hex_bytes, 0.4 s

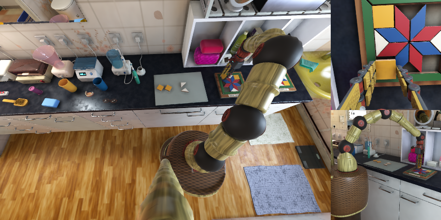R 496 752 597, -1 100 0, 7 0 -100, 44. Camera 812, 0 93 36, 100 0 0

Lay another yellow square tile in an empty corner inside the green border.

82F7FA800800800800AFC
